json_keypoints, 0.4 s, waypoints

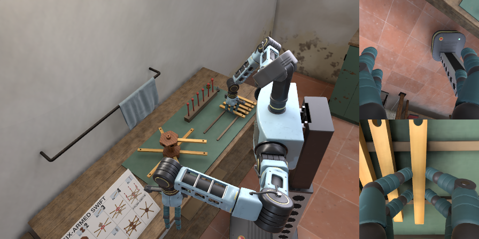R 241 -489 40, 0 0 -100, 49 87 0, 11, tips 19 -14 130, 19 14 130, -19 14 130, -19 -14 130. L 391 418 482, 0 0 -100, 0 -100 0, 112, tips 19 66 131, 19 -66 131, -19 -66 131, -19 66 131. Base. Camera 199 839 1404, 20 -65 -73, -98 -17 -11
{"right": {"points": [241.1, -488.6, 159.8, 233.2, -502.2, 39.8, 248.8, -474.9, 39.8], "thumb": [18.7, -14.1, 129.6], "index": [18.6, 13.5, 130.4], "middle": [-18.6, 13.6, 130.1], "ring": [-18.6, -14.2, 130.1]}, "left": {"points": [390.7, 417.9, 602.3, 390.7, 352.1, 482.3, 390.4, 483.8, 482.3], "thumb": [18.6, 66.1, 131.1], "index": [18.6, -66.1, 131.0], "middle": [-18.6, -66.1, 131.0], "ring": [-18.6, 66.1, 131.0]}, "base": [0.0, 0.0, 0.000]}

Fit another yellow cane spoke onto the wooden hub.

{"right": {"points": [266.9, -462.8, 218.8, 263.2, -472.1, 98.8, 270.4, -453.5, 98.8], "thumb": [18.7, 6.7, 118.8], "index": [18.6, -19.0, 109.4], "middle": [-18.6, -18.4, 110.1], "ring": [-18.6, 18.7, 110.2]}, "left": {"points": [390.0, 418.8, 602.3, 390.2, 353.0, 482.3, 389.9, 484.7, 482.3]}, "base": [0.0, 0.2, 0.000]}
